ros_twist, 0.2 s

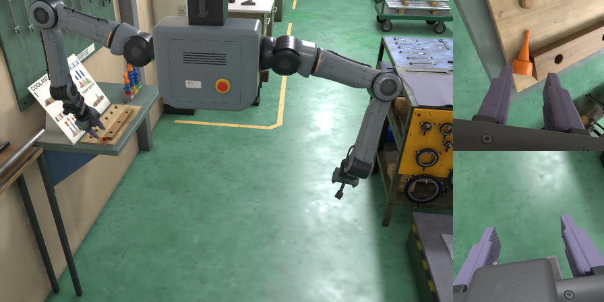R 145 -517 735, 67 -6 -74, -15 -99 -5, 70. L 181 532 873, 47 -15 -87, 79 -37 49, 36. Base. Camera -1335 -253 1791, 84 13 -53, 14 -99 -1

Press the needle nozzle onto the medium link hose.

right_twist: {linear: {x: 0.000, y: 0.000, z: 0.000}, angular: {x: 0.00, y: 0.00, z: 0.00}}
right_gripper: {position: 0.070}
left_twist: {linear: {x: 0.024, y: -0.030, z: -0.095}, angular: {x: 0.04, y: 0.00, z: 0.06}}
left_gripper: {position: 0.036}
cmd_vel: {linear: {x: 0.000, y: 0.000}, angular: {z: 0.00}}
